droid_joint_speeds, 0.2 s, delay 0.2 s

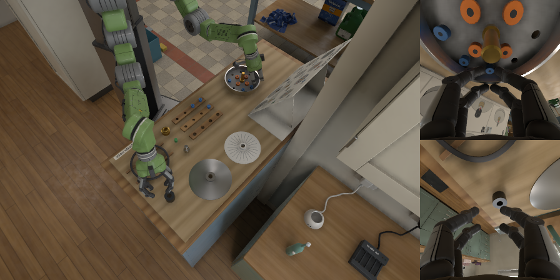R joints 49 2 57 55 146 107 55, 457 -626 979, 28 -31 -91, 74 67 0, 36, tips 18 -26 146, 18 26 147, -18 26 147, -18 -26 147. L joints -21 17 18 79 122 124 90, 598 63 921, 31 15 -94, -44 90 0, 16, tips 18 15 147, 18 -17 147, -18 -8 146, -18 8 146. Torso joints 758. Base. Camera 721 -825 1835, -18 46 -87, 92 40 2

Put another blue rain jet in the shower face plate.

[0.00, 0.00, 0.00, 0.00, 0.00, 0.00, 0.00, 0.71, 0.000, 0.000, 0.000, 0.000, 0.000, 0.000, 0.000, 0.000, 0.000, 0.000, 0.000, 0.000, -0.01, 0.00, 0.10, 0.02, -0.12, 0.19, -0.14, 0.77, 0.000, 0.000, 0.000, 0.000, 0.000, 0.000, 0.000, -0.010, 0.000, 0.000, 0.010, 0.000, 0.000, 0.000, 0.000, 0.00]
